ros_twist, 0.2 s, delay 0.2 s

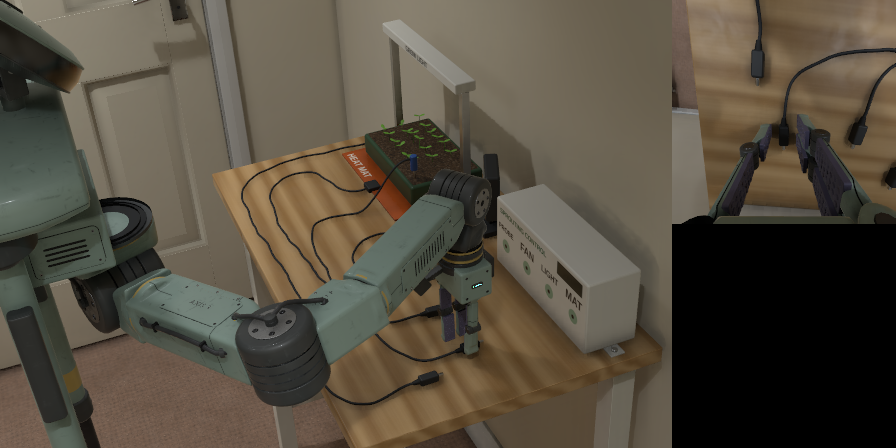R 694 -142 854, 0 0 -100, -10 100 0, 32. Camera 208 -1187 1811, 24 81 -54, 94 -34 -9

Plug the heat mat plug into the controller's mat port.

twist: {linear: {x: 0.000, y: 0.000, z: -0.006}, angular: {x: 0.00, y: 0.00, z: 0.00}}
gripper: {position: 0.032}
